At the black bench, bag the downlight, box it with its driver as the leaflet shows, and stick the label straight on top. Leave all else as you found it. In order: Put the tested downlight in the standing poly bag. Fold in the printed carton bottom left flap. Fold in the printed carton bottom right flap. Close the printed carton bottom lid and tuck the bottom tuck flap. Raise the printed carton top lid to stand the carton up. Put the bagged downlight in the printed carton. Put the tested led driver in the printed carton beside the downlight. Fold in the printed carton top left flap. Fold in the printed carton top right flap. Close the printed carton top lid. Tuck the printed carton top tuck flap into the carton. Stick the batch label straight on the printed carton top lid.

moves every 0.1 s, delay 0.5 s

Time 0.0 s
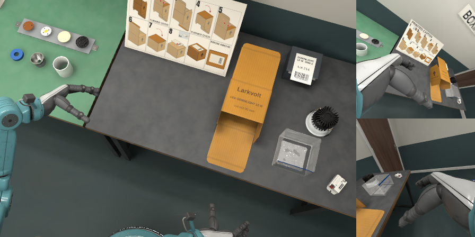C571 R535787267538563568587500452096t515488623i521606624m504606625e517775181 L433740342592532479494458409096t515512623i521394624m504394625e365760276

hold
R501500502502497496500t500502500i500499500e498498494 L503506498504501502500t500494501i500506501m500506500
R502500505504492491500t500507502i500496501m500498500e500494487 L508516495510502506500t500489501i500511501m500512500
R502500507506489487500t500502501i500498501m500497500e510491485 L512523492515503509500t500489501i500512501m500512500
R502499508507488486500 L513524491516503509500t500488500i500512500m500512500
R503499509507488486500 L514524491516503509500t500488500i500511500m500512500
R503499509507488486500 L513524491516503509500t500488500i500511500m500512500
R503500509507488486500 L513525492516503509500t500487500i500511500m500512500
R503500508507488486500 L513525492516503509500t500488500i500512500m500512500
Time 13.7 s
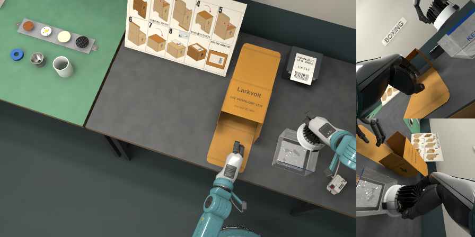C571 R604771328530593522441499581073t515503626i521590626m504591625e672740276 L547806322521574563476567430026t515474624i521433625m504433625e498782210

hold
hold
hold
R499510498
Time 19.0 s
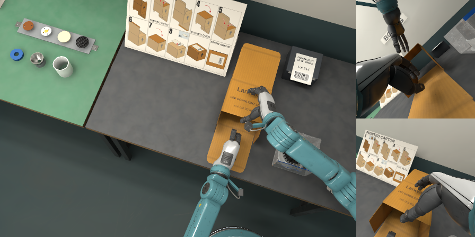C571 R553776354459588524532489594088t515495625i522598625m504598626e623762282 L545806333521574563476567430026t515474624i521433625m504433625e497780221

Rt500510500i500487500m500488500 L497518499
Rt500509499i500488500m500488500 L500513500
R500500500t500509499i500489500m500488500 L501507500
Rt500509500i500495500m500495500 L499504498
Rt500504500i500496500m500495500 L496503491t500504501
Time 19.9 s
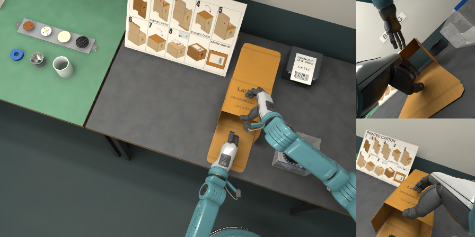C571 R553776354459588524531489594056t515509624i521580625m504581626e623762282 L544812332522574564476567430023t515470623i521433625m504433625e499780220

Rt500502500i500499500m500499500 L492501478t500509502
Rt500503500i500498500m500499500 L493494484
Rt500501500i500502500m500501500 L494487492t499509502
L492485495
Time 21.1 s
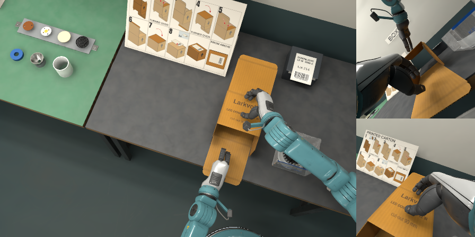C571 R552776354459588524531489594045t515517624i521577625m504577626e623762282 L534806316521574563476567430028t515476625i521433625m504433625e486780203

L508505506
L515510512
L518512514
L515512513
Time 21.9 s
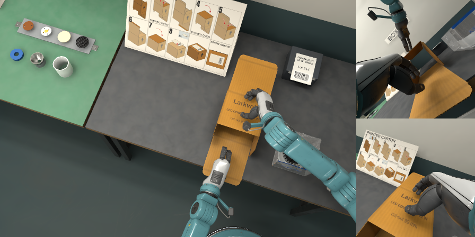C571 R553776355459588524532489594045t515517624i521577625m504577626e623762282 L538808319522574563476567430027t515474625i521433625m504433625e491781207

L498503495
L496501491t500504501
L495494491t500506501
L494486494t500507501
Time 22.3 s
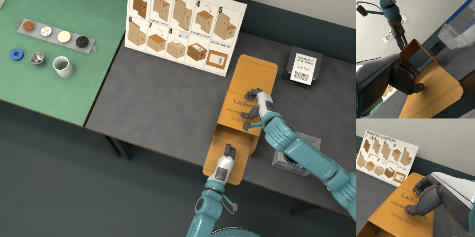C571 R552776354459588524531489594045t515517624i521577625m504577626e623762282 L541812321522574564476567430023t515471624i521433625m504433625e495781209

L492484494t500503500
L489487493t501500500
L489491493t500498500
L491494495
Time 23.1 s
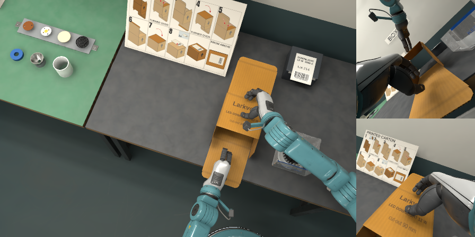C571 R553776355459588524531489594045t515517624i521577625m504577626e623762282 L535806316521574563476567430027t515475624i521433625m504433625e488780204

hold
hold
R501506500 L481500508
R502511500 L463500516
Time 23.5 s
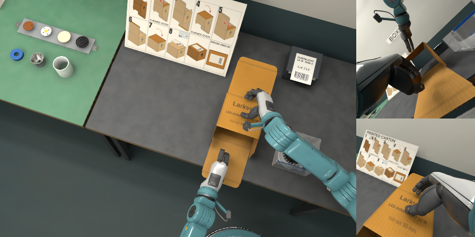C571 R553776355459588524531489594045t515517624i521577625m504577626e623762282 L534805315521574563476567430026t515474624i521433625m504433625e486780203

R501512500 L457500521
R500510500500501501500 L464500522
R500506500 L482500521
Rt498499500 L497500520
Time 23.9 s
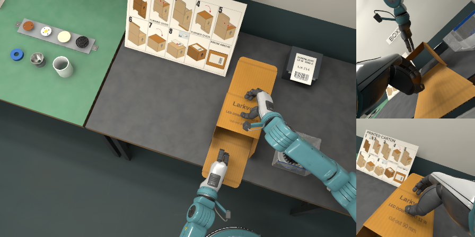C571 R553777354459588524531489594045t515517624i521577625m504577626e623762281 L531805316521574563476567430026t515474624i521433625m504433625e484779204

R501505500t497499500 L504500517
Rt496499500 L504500513
Rt496499500 L502500507
Rt495498500 L501500504
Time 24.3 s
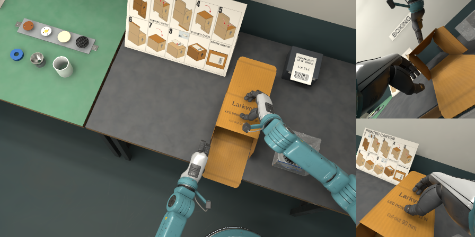C571 R553780355458587524532489594045t518517624i521577625m504577626e623764280 L517805325522574563476567430026t515474624i521433625m504433625e473775212

hold
Rt494498500m499500499
hold
Rt494498500
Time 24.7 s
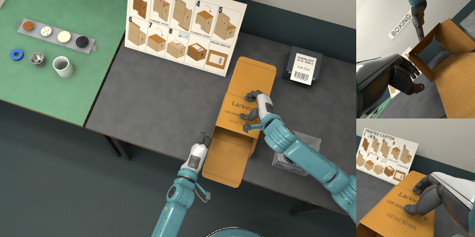C571 R553780355458587524532490594045t518517624i521577625m504577626e623764280 L518805330522574563476567430026t515474624i521433625m504433625e474775218

Rt494498500
Rt494498500m501500501 Le496498502
Rt493498500 Le492496503
Le491495504
Le491495505
Rt494497500 Le490494505
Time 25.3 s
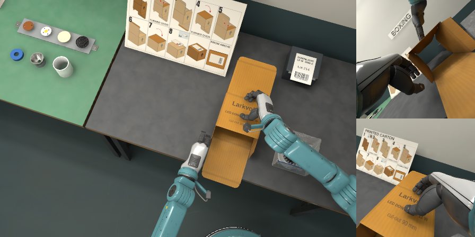C571 R553780355458587524533490594045t517517624i521577625m504577625e623764280 L519805331521574563476567430026t515474624i521433625m504433625e474775218

Le490493506
Le489492507
Le487490509
Le485488511
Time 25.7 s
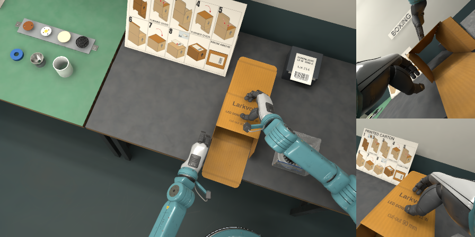C571 R553780355457587524533490594045t515517624i521577625m504577626e623764280 L519805331521574563476567430026t515474624i521433625m504433625e471773220

L503500499500500499500e489491509
L514501493502500499500e502501500
R501507499 L524501492504500498500e516512493
R501507499t495497500 L530502496505500498500
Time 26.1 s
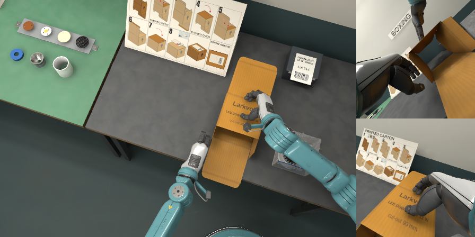C571 R553780355457587524533490594046t515517624i521577625m505577626e623764280 L519805330521574564476567430026t515474624i521433625m504433625e466770223

L530503504505500498500e533518497
L528503514506500498500e535514506
Rt496496500 L521504522506500498500e528507516
L510504528506500498500e514497529
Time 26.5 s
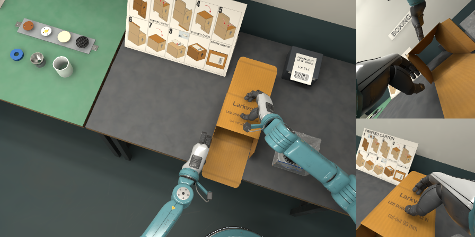C571 R553780355458587524533490594046t514517624i521577625m505577626e623764280 L522805329522573565476569431026t515474624i521433625m504433625e467770223

Rt497496500 L506503522504500499500e506494525
Rt496496500 L511500499500500500500e511504497
L519498474497500501500m500498501e519516466
L519497457495500502500e513516454
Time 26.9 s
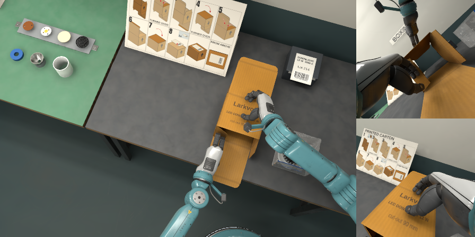C571 R553780354458587524533490594045t514517624i521577625m505577626e623764280 L534805332524566571479575437025t515474624i521433625m504434625e480775225

L518496452495500502500e497507462
L521498452494500502500m500501500e488500474
L529500456494501502500e495500484
Rt494496500 L538500466494501502500
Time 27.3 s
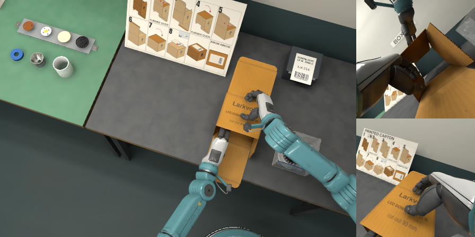C571 R553780355457587524533490594046t516516624i521577625m505577626e623764280 L539806336525564573480577440026t515474624i521433625m504433625e485777225

L540499480495500502500
L533499497
L521500510
L508500519
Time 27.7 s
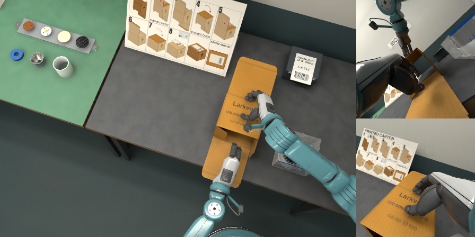C571 R553780355458587524533490594046t516516624i521577625m505577626e623764280 L548805315523570568478572434026t515474625i521433625m504432626e483779213

L495501521
Rt494496500 L482502517502500499500
L476502514505500498500e488498500
L476502517505500498500m500499500e493499500
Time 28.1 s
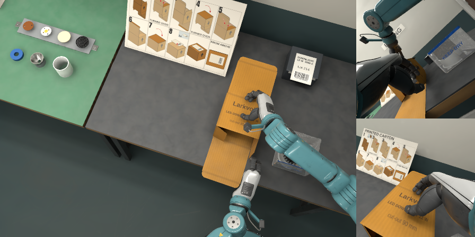C571 R553780355457587524533490594046t516516624i521577625m505577626e623764280 L562805309522574564476567430026t515474625i521433625m504433626e492780215

L481501523506500498500e504500503
L490503527506500498500m499498500e514501508
Rt493496500 L500504528505500498500e512499519
L510504526505500498500e509495529
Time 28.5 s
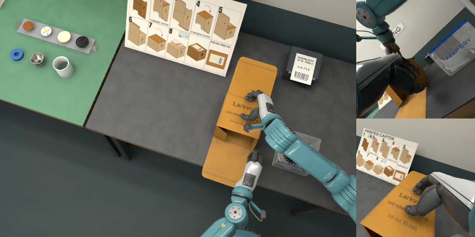C571 R553780355457587524533490594046t516516624i521577625m505577626e623764280 L559805316522572565477569432026t515474625i521433625m505433626e490780218

L508502519e506495522
Rt494495500 L489499505498500500500m500501500e494498501
L473497491493500502500i500498501e478500486
L472495480491500503500e463496486
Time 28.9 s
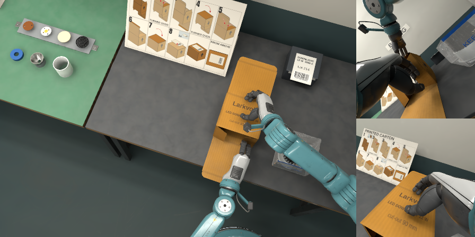C571 R553780355457587524533490594045t515517624i521577625m505577626e623764280 L553806326524566571478575438026t515474625i521433625m504433625e493780222

Rt495496500 L478496474490500504500
L481497471488500504500
L480498466485500505500i500501500
L479499463484500505500
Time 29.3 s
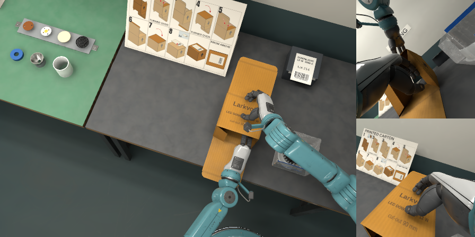C571 R553780355457587524533490594046t514516624i521577625m505577626e623764280 L552806331524565572479576438026t515474625i521433625m504432625e490778224

L480502462484500505500
L483507463486500505500e472483493
Rt496496500 L486515466491500503500
L489518473496500501500
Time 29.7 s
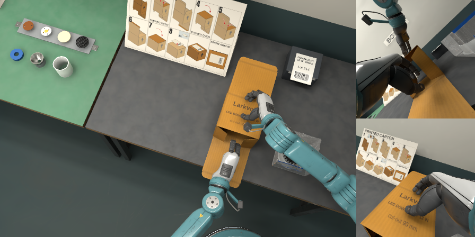C571 R553780355457587524533490594046t514516624i521577625m505577626e623764280 L542804319521577561475564427026t515474625i521432626m504433625e471772222

L494512485
hold
hold
hold
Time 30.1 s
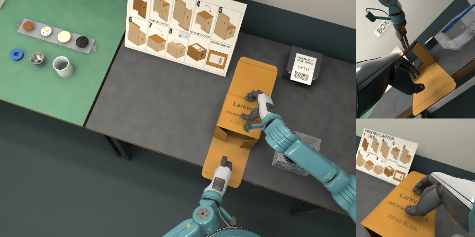C571 R553780355457587524533490594046t514516624i521577625m505577626e623764280 L534806303514589544471546416026t515474625i521433626m504433625e459766218

hold
L500501501
hold
hold
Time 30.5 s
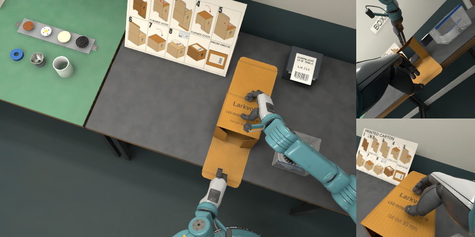C571 R553780355457587524533490594046t515516624i521577625m505577626e623764280 L532810297514590542471544415026t515474625i521433626m504433625e458766214

L499511502
L499521504499501500500
L501518506
L502508508
L503502510499500501500
L502500509496500502500
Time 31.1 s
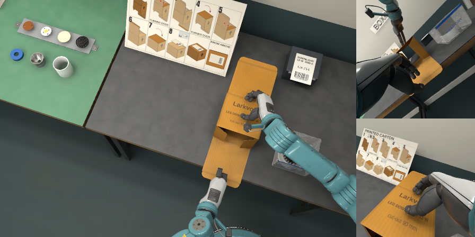C571 R553780355457587524533490594046t515516624i521577625m505577626e623764280 L531812297514590542471544415026t515474625i521433626m504433625e459766214

L502498508490500503500
L502497506484500505500
L502496506481500506500
L502496507481500507500m501499500e502485540
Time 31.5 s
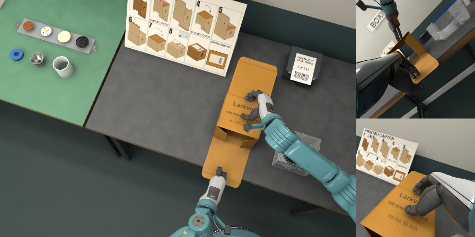C571 R553780355457587524533490594046t515516624i521577625m505577626e623764280 L532817300514590541470543415026t515474625i521433626m504433625e461768216

Rt495495500 L503497508481500507500t500496499
L503497510482500507500i500499500
L503497511483500506500t501494499
L504498512486500505500t501493498i500496500m499500500
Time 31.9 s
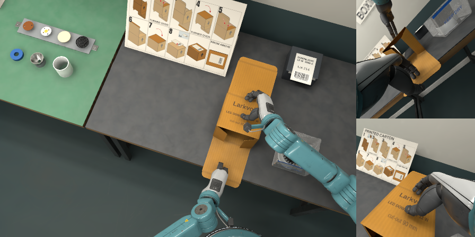C571 R553780355458587524533490594046t515516624i521577625m505577626e623764280 L533816302508597523468524408028t515476625i521433626m504434625e461764228

L504498513490500503500t501492498i500495500
L504499512494500501500t501491498
R500507499 L504500511500500500500t501495499
L503501509506500498500t501494499i500503500m500501500
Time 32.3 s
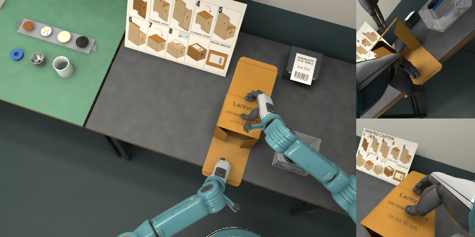C571 R553780355458587524533490594046t515517624i521577625m505577626e623764280 L533814304499600498467497406029t515478625i521436625m505433625e464759243

L503503507509500497500t501490498i500506499m500502499
L502504506509500497500t501492499i500504500
L501503505506500498500m500501500
L500502502503500499500i500501500
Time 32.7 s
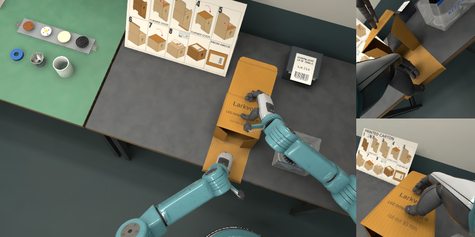C571 R553780355458587524533490594046t515517624i521577625m505577626e623764280 L535814308496599488467488406029t515476624i521432625m504433625e469757249

L498496496503500499500t500497500i500497501m500498501
Rt495494500 L495489489505500498500t500498500
L493488484509500497500
L493491483514500495500t500501500e481504470
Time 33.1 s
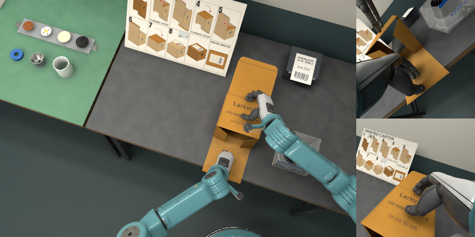C571 R553780354458587524533490594045t515517624i521577625m505577626e623764280 L536814310499600499467499406026t515477624i521436625m504434624e468759246

L494495484517500494500e483507465
L495498486518500493500e487509462
L496500489519500493500e493511460
L497503491519500493500e499512460
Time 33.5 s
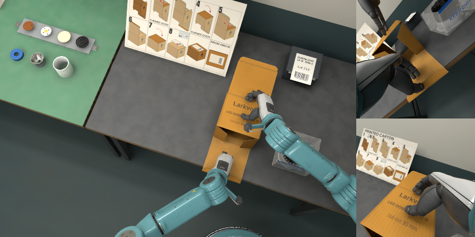C571 R553780355457587524533490594046t515516624i521577625m505577626e624764280 L534811307502600506467507406025t515473624i521434626m504433625e463759241

L498506493519500493500
L498508494518500494500
L498507495517500494500
L499507496517500494500
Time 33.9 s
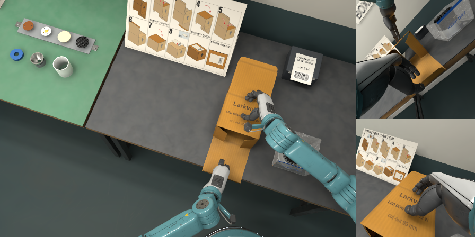C571 R553780355457587524533490594046t515516624i521577625m505577626e624764280 L532809302511594532469534411026t515474624i521433626m504433625e458763226

L499508496515499495500e531517460
L498509496513499496500e520510477
L498507497512500496500e503502499
L499505498512500496500e493498513
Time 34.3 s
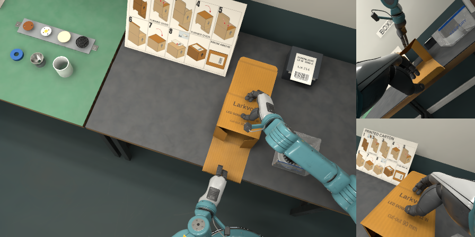C571 R553780355457587524533490594046t515516624i521577625m505577626e624764280 L532810300520581555473558423026t515474624i521433626m504433625e462769209

L499504498512500496500e494497516
L500504498510500496500e498499513
L500503499508501497500e501501509
L500502500505501498500
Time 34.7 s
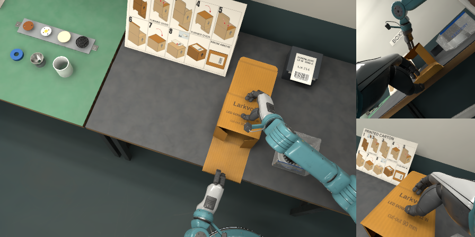C571 R554780355457587524533490594046t515516624i521577625m505577626e624764280 L531813299524568569478574436026t515474624i521433626m504433625e469773199

L500501500503500499500
Rt495495501 L500501500
hold
hold
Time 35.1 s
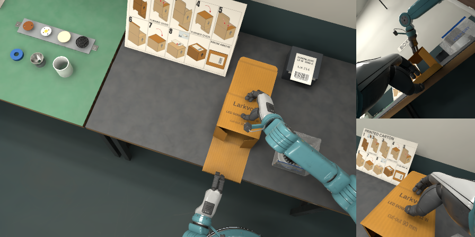C571 R553780355457587524533490594046t515516624i521577625m505577626e624764280 L531814298528555579482583448026t515474624i521433626m504433625e468773205

R500507499t495495500
hold
L502501506502500499500
Rt495495499 L505503516505500498500
